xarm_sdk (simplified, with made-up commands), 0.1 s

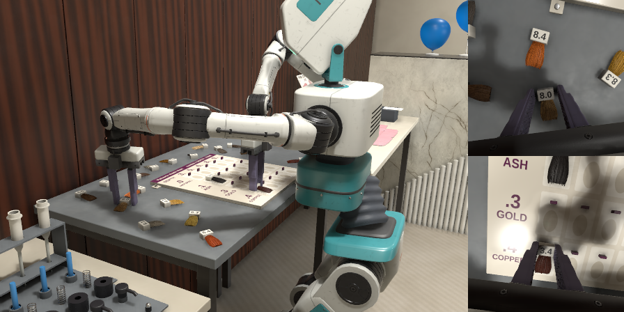R 270 76 20, 0 0 -100, -5 -100 0, 29. L 574 344 9, 4 -13 -99, -96 -28 0, 43. Base. Camera -259 1323 524, 42 -86 -29, -90 -44 1
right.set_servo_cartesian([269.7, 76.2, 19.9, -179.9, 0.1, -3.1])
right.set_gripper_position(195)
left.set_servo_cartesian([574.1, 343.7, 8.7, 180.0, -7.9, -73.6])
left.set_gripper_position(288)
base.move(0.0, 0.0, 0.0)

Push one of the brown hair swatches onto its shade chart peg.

right.set_servo_cartesian([269.9, 75.2, 20.9, -179.9, 0.1, -3.0])
right.set_gripper_position(288)
left.set_servo_cartesian([573.9, 343.4, 9.5, 180.0, -7.9, -73.6])
left.set_gripper_position(108)
base.move(-0.2, -0.1, 0.0)
